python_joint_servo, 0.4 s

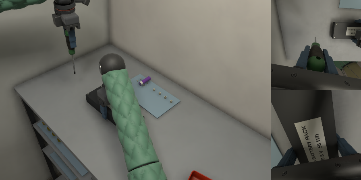R joints 33 8 -27 84 21 -110 154, 833 -86 18, 0 0 -100, -80 59 0, 83. L joints 79 25 -80 74 78 -92 -1, 946 95 231, 0 0 -100, -74 -67 0, 31. Torso joints 843. Base. Camera 208 -237 698, 74 8 -67, 14 -99 4
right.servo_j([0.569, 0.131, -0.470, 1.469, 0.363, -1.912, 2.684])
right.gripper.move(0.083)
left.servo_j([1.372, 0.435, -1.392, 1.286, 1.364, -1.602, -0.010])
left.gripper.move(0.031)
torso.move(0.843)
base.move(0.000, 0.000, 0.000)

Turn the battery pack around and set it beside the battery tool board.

right.servo_j([0.568, 0.131, -0.469, 1.467, 0.364, -1.909, 2.679])
right.gripper.move(0.099)
left.gripper.move(0.000)
